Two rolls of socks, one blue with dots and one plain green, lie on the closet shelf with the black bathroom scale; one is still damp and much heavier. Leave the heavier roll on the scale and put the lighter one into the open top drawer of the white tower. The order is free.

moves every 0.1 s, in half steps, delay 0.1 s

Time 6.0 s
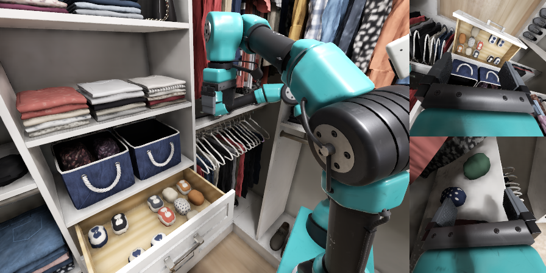C527 R540577541552533579573531439094 L511540385500600500441500419094

R463498525493468482500
R465498521494470484500
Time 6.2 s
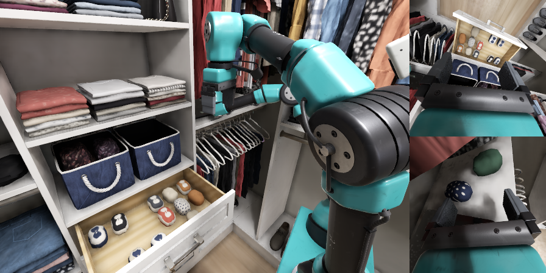C527 R536577544545531584582524447094 L511540385500600500441500419094

R472498513495476488500
R479500509495482491500
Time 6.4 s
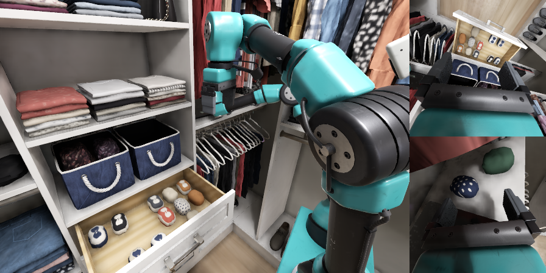C527 R533577545538531587587519455094 L511540385500600500441500419094

R489498506498490494500
hold
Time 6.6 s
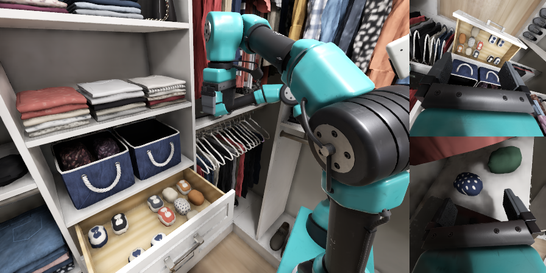C527 R532577546536531588589516458094 L511540385500600500441500419094

hold
hold
R499500508494498499500
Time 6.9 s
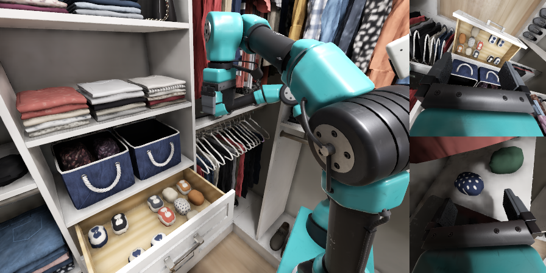C527 R531577546535531588590516458094 L511540385500600500441500419094

R498504520489496496500
R500508534481494492500
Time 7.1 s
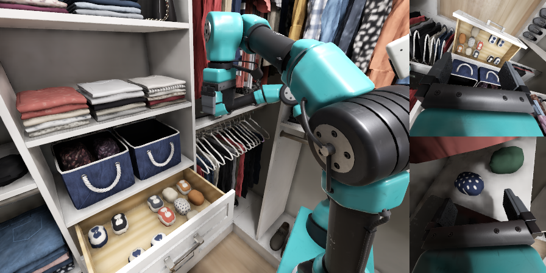C527 R531577547535532588590516459094 L511540385500600500441500419094

R499510543474492490500
R498512551471492490500
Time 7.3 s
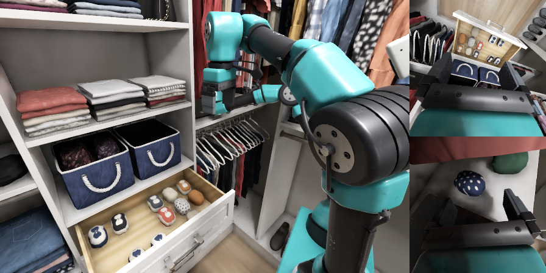C527 R531578552534538586591509460094 L511540385500600500441500419094

R496512552470490489500
R498512551470490489500
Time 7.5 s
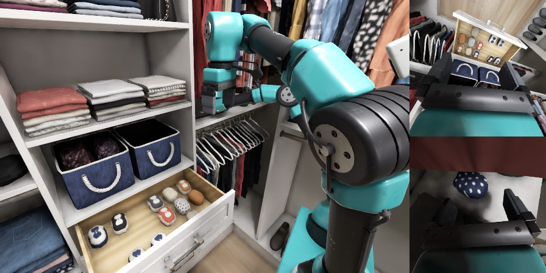C527 R531580557533546583593501463094 L511540385500600500441500419094

R499512543472492492500
R500510531479494494500
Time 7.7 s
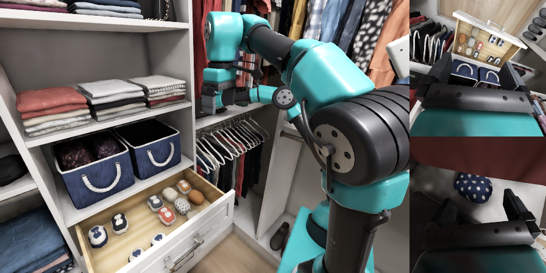C527 R531581563532554578594494467094 L511540385500600500441500419094

R503508526486494496500
R505510522493496498500
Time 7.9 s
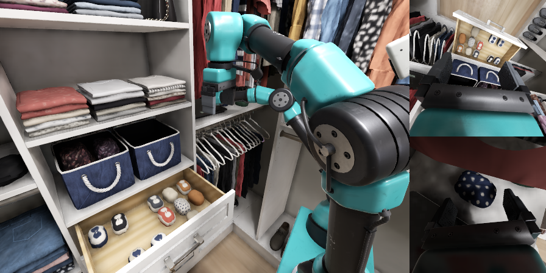C527 R531582565531558575594490469094 L511540385500600500441500419094

R506512523494496499500
R505516525494496499500
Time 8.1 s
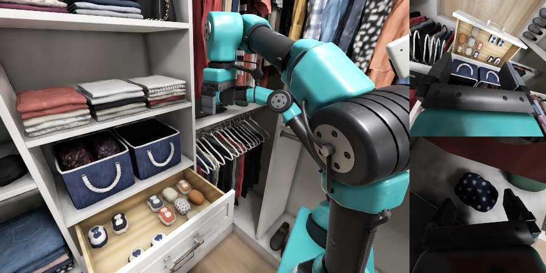C527 R532583568530560574595488471094 L511540385500600500441500419094

R508516525493496501500
R508516522493496501500
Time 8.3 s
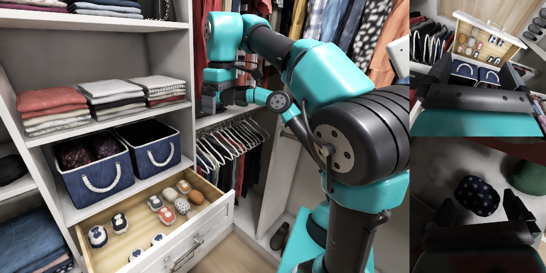C527 R532585571529562573595487473094 L511540385500600500441500419094

R508512519496496501500
R503508510
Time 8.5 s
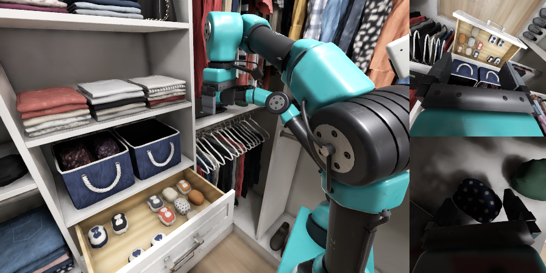C527 R533586573528563572596487474094 L511540385500600500441500419094

R503502503
hold
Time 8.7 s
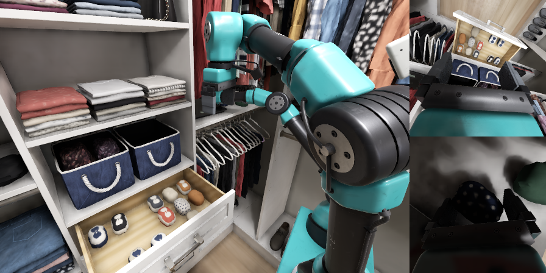C527 R533587574527564572596487475094 L511540385500600500441500419094

R501500502497500500497
hold
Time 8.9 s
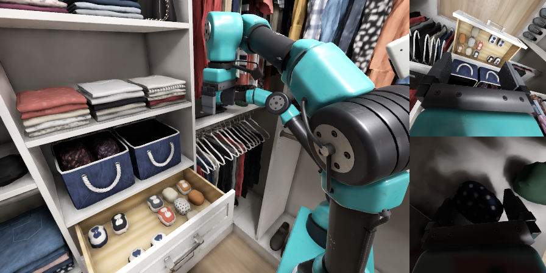C527 R533587574528564572596487475094 L511540385500600500441500419094

R500500500
R500500500500500500497
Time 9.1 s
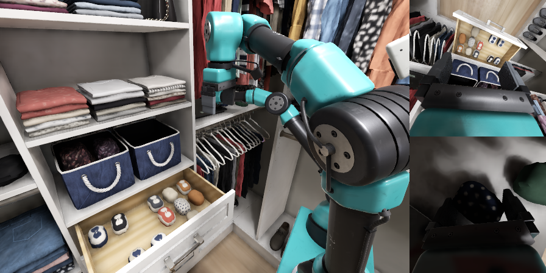C527 R533587574528564572596486475091 L511540385500600500441500419094

hold
R500500500498500501497
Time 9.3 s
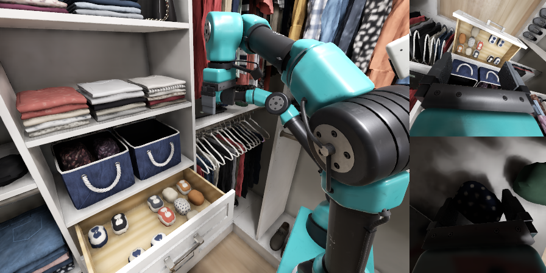C527 R533587574528564572596486475088 L511540385500600500441500419094

hold
R500500500500500500497
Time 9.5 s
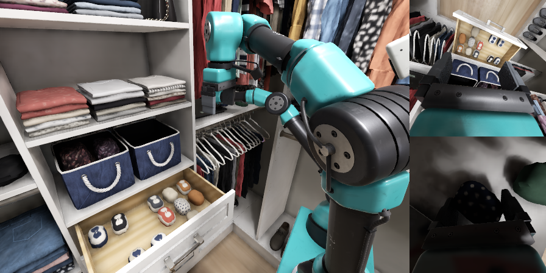C527 R533587574528564572596487475085 L511540385500600500441500419094

hold
R500500500500500500497
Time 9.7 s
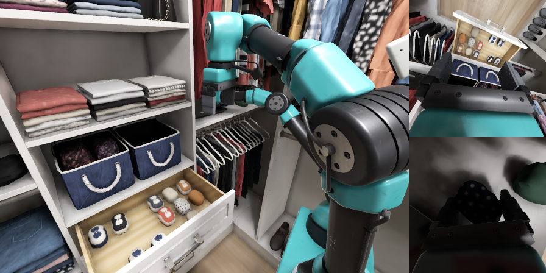C527 R533587574528564572596486475083 L511540385500600500441500419094

hold
R500502500498500501497
